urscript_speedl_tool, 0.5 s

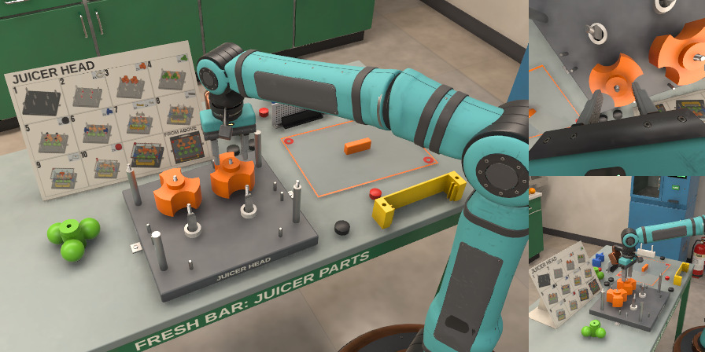R -85 762 883, 0 100 0, -97 0 -25, 52. Base. Camera 884, -1 68 73, 100 1 0

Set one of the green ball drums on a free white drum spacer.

speedl(in_tool([-0.170, -0.042, -0.069, -0.01, 0.00, 0.00]), a=5)
rq_move(110)
set_base([0.000, 0.000, 0.000])
